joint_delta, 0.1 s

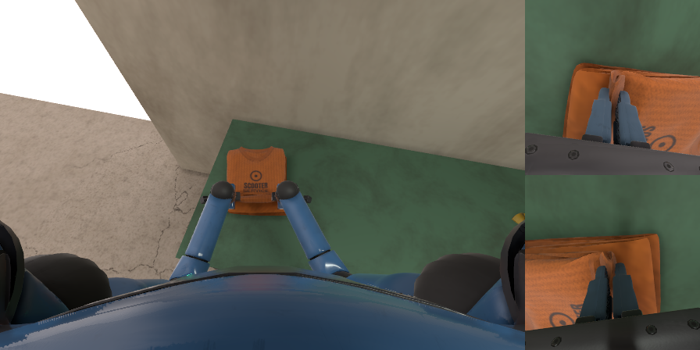R joints -23 -2 93 -6 -76 -67, 462 -83 896, 29 0 -96, -96 -1 -29, 9. L joints -15 -4 96 -5 -75 -74, 463 133 897, 29 0 -96, 96 1 29, 10. Torso joints 840. Base. Head 0 60. Camera 96 0 1749, 50 0 -87, 0 -100 0

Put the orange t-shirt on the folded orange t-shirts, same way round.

R514529480525442481515 L509534477518432486515 B500500500
